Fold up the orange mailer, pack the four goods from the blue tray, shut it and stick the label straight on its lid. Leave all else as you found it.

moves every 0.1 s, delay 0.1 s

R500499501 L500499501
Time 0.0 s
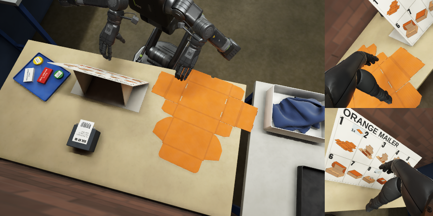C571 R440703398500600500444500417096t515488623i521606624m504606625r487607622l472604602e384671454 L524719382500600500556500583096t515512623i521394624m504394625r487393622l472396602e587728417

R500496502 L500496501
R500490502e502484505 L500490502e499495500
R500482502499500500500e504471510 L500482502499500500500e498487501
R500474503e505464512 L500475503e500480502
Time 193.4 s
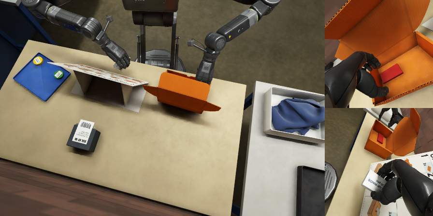C571 R447722394499600501585501447043t514518624i521576625m504576625r488576622l472572609e354673435 L544724365492600495526507596060t515491624i521416625m504415625r487415622l472414609e615667441

R549501488499527500500e548519446 L553474506503493515500t501490499i500506500m500504500r500502500l500502500
R547501489499529499500e556518450 L553475506504493515500t500499500i500501500m499500500
R547501489499529499500e564517454 L552474506504493515500t500495500i500504500m500503500r500502500l500502500
R547502489499529500500e571516459 L552474506504493515500t499504500i500499500r500502500
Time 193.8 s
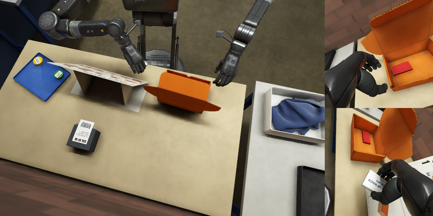C571 R468723388500600501560501420043t514518624i521576625m504576625r488576622l472572609e374681412 L566713368470595498515507599049t516483624i521421625m504418625r487417622l472416609e619661463

R547503488499529500500e575513466 L549475506503494514500
R547504485500529500500t502540486r501493498 L530484505502496509500
R547504482500528500500 L509494502501499504500t500501500
R547504479499527500500e574503489
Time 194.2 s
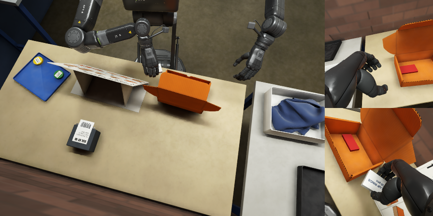C571 R489724383500600501522501402043t514518624i521576625m504576625r488576622l472572609e404687398 L585703370453588497505506600052t515487624i521420625m504420625r487419622l473417609e619658473

R545505477499526500500e569492493
R541508476499525500500e564494499
R534512476500523500500e557503506 L498499501
R521522475500515500500e536508508
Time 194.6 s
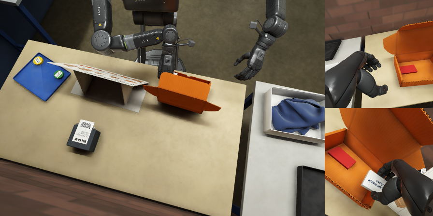C571 R508727373500600500483500401043t514518624i521576625m504576625r488576621l472572609e433687395 L585703370452588498505505600052t515487624i521420625m504420625r487419622l473417609e619658472

R508532474e516510507
R498542478e504515507
R495546484e501517507
R495539491
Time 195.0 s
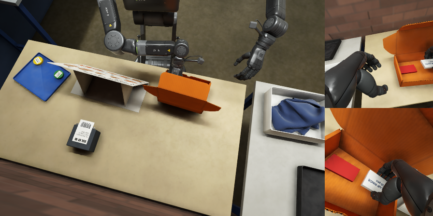C571 R514740363500600501470501405043t514518624i521576625m504576625r488576621l472572609e443691398 L584703370452588498505505600052t515487624i521420625m504420625r487419622l473417609e619658472

R497528498
R499514500
R499505501
hold
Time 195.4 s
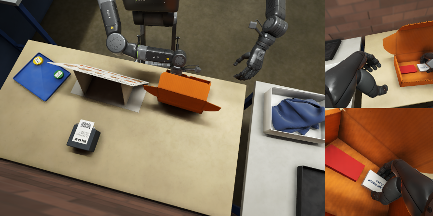C571 R514753361500600501470501405043t514518624i521576625m504576625r488576621l472572609e443696401 L584703370452588498505505600052t515487624i521420625m504420625r487419622l473417609e619659472

Rt503540486r500494499
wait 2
L498499500
R499498501
hold
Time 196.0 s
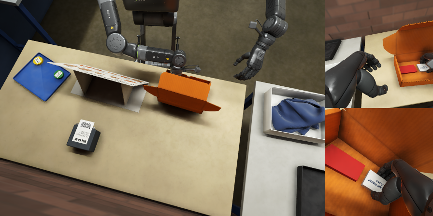C571 R513753361500600500470500405043t515518624i521576625m504576625r488576621l472572609e443697401 L584703370452588498505505600052t515487624i521420625m504420625r487419622l473417609e619658472

L498499501
R499499500
hold
Rt501521495i500488498m500494498r500497499 L499499500
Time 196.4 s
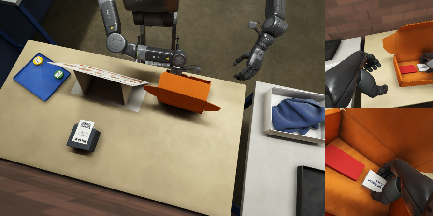C571 R513753361500600500470500405043t515518624i521576625m504576625r488576621l472572609e443697400 L584703370452588498505505600052t515487624i521420625m504420625r487419622l473417609e619658472

Rt500501500i500499500m500499500r500499500
Rt500499500i500501500m500501500r500501500l500501500
Rt500499500i500502500m500502500r500502500l500502500
Ri500502500m500502500r500503500l500503500
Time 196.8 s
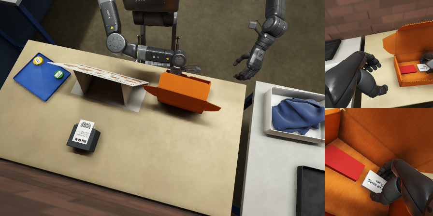C571 R513753361500600500470500405047t515515624i521578625m504577625r488577622l472572609e443697400 L584703370452588498505505600052t515487624i521420625m504420625r487419622l473417609e619658472

Rt500499500i500503500m500503500r500503500l500504500
Rt500491499i500508500m500508500r500508500l500512500
Rt500490500i500509500m500509500r500509500l500513500
Rt500494500i500506500m500506500r500505500l500509500
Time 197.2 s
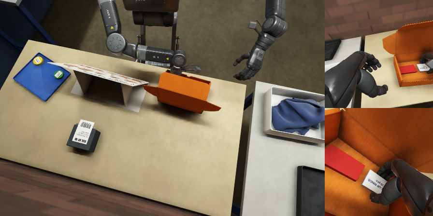C571 R513753361500600500470500405058t515510624i521584626m504583625r488583622l472582609e443697400 L584703370452588498505505600052t515487624i521420625m504420625r487419622l473417609e619658472

Rt500499500i500501500m500501500
R499494500i500498500l500501500
R499485501t500501500
R499475502m500499500
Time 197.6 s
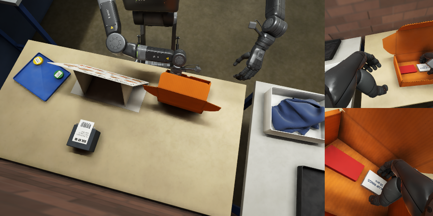C571 R513751361500600500470500405064t515507624i521586626m504587625r488586622l472588609e443696400 L584703370452588498505505600052t515487624i521420625m504420625r487419622l473417609e619658472

R500467504
R501471504
R500484502
hold
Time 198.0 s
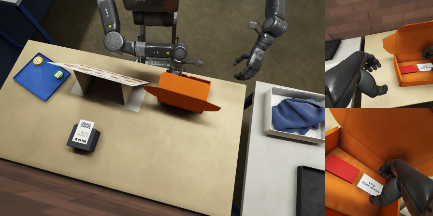C571 R514740362500600500470500405063t515508624i521586626m504586625r488586622l472588609e442692398 L584703370452588498505505600052t515487624i521420625m504420625r487419622l473417609e619658472

hold
hold
R500482512e502486495
R500467524500499500500e500480493
R493467527499493500500e488485493
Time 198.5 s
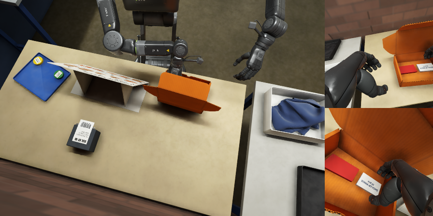C571 R514735365500600500470500404063t515508624i521586626m504586625r488586622l472588609e442690397 L584703370452588498505505600052t515487624i521420625m504420625r487419622l473417609e619659472

R483477524500486500500e474492493
R474485518500478500500e460494494
R470491515501473500500e450494496
R467494515501470500500e445493500
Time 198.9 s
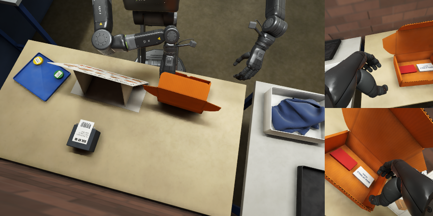C571 R507726374500600499494499400063t515508624i521586626m504586625r488586622l472588609e431685394 L584703370452588498505505600052t515487624i521420625m504420625r487419622l473417609e619658472

R466496515501470500500e442493504
R465496515500470500500
R465496515500469500500
R464495515500469500500
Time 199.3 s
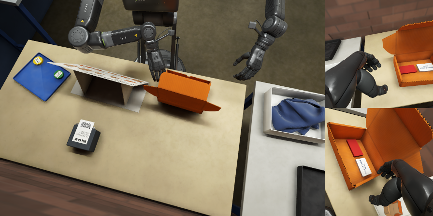C571 R492725380500600499538500407063t515508624i521586626m504586625r488586622l472588609e406682396 L584703370452588498505505600052t515487624i521420625m504420625r487419622l473417609e619658472

R464496514501470500500
R460497515501472500500
R454497515501474499500e443484536
R444497517501478499500e440482547
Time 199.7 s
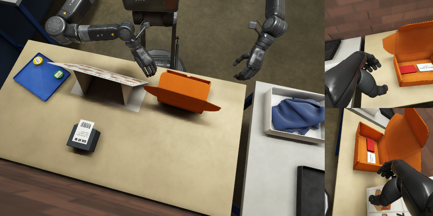C571 R476723387500600500573500432063t515508624i521586626m504586625r488586622l472588609e382678405 L584703370452588498505505600052t515487624i521420625m504420625r487419622l473417609e619658472

R436497518500481500500e442481557
R432498518500482500500
R432499518501484500500
R432499518501490500500
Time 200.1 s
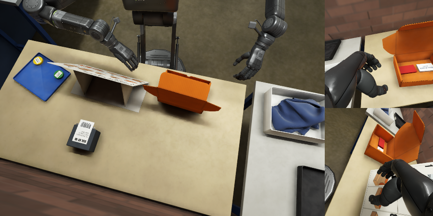C571 R450722394500600499590499456063t515508624i521586626m504586625r488586622l472588609e357670429 L584703370452588498505505600052t515487624i521420625m504420625r487419622l473417609e619658472

R432500518
R432500518
R431500518
R431501518
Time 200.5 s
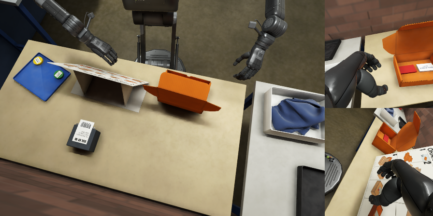C571 R421722402501600499592499461063t515508624i521586626m504586625r488586622l472588609e345665460 L584703371452588498505505600052t515487624i521420625m504420625r487419622l473417609e619658472

R431501518
R432501518502504501500e505491552
R431501517502508501500
R431502517501511500500
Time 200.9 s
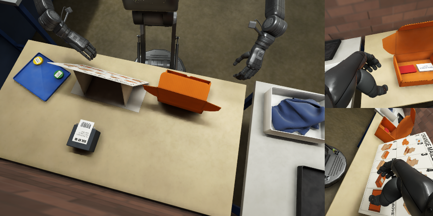C571 R393722409500600499591499458063t515508624i521586626m504586625r488586622l472588609e345659486 L584703371452588498505505600052t515487624i521420625m504420625r487419622l473417609e619658472

R432503516501512500500
R437503506501513500500
R442503493501512501500t500502500l500499500
R449505475501510501500t500501500
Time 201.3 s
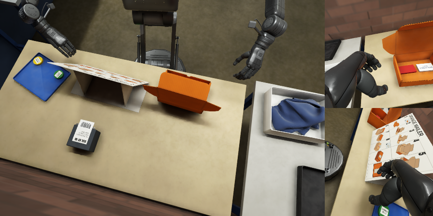C571 R365723414501600499581499442063t515508624i521586626m504586625r488586622l472588609e348657499 L584703371452588498505505600052t515487624i521420625m504420625r487419622l473417609e619658472

R457507460501508501500t500501500r500499500
R463511454500508501500i500499500m500499500
R470516457500507500500
R480529469500504500500
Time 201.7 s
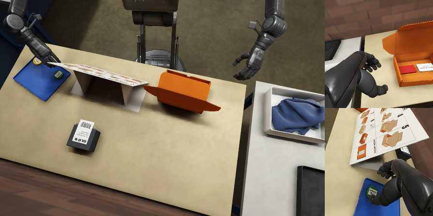C571 R347727398501600500573499432062t515509624i521585626m504585625r488586622l472587609e345659486 L584703370453588498505505600052t515487624i521420625m504420625r487419622l473417609e619658472

R490540482500502501500
R496529492
R499511497
R501501499
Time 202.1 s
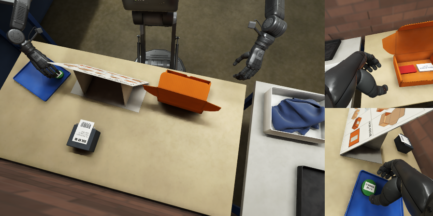C571 R342739391501600500572500430061t515509624i521585626m504585625r488585622l472587609e344663474 L584703370453588498505505600052t515487624i521420625m504420625r487419622l473417609e619658472

hold
R501503500
R499517499
R498531498
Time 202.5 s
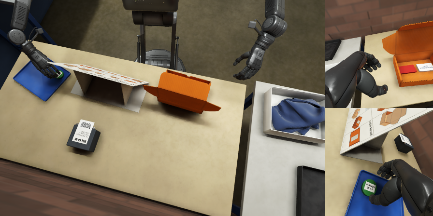C571 R343740392500600500572500430061t515509624i521585626m504585625r488585622l472587609e344663474 L584703371453588498505505600052t515487624i521420625m504420625r487419622l473417609e619658472

R499533498
R500525499
R500513500
R500504500
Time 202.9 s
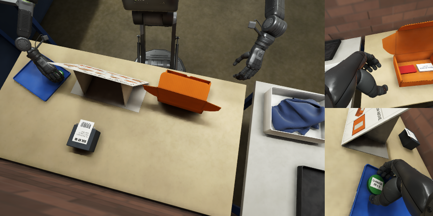C571 R342753391501600500572500430061t515509624i521585626m504585625r488585622l472587609e344665468 L584703370453588498505505600052t515487624i521420625m504420625r487419622l473417609e619658472

hold
Rt500503500i500498500m500497500r500497500l500496500
Rt500509500i500492500m500492500r500492500l500491500
Rt500512500i500488500m500488500r500488500l500487500
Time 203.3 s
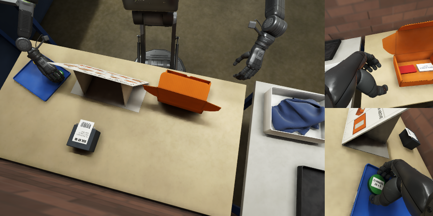C571 R342753391500600500572499430059t515510624i521584626m504584625r488584622l472585609e344666468 L584703371453588498505505600052t515487624i521420625m504420625r487419622l473417609e619658472

Rt500511500i500489500m500489500r500490500l500494500
Rt501515498i500494499m500498499r500498500l500499500
Rt503532492i500487497m501495498l500502500
Rt504545485i499480495m501491497
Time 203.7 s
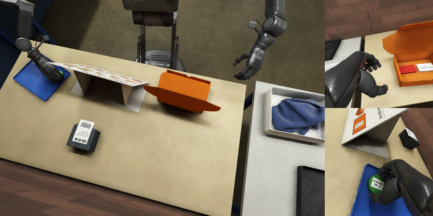C571 R342753391500600500572500430049t515514624i521578626m503578625r488574622l473577609e344666468 L584703371453588498505505600052t515487624i521420625m504420625r487419622l473417609e619658472

R500497499t504541486i499478495m501489497
R501477499t504541485i499473494m501484496r500497500l500497500
R501458499t504540486
R500467500
